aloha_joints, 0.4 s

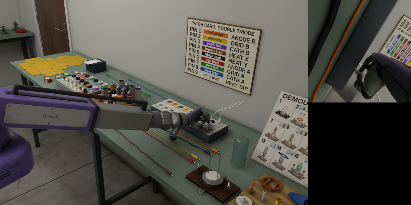R joints 18 69 224 -132 -19 53, 848 -350 68, 34 -92 -18, 94 34 3, 0, tips 18 38 104, 19 58 103, 7 33 71, -8 29 65, -17 31 57. Torso joints 714. Base. Camera -177 -829 708, 70 56 -43, 63 -78 1
[0.317, 1.211, 0.224, -2.301, -0.340, 0.931, 0.00, 0.018, 0.038, 0.104, 0.019, 0.058, 0.103, 0.007, 0.033, 0.071, -0.008, 0.029, 0.065, -0.017, 0.031, 0.057, 0.714, 0.000, 0.000, 0.000]

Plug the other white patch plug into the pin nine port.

[0.320, 1.216, 0.225, -2.188, -0.298, 0.857, 0.00, 0.021, 0.059, 0.087, 0.023, 0.040, 0.089, 0.007, 0.033, 0.070, -0.008, 0.028, 0.064, -0.016, 0.031, 0.058, 0.714, 0.000, 0.000, 0.000]
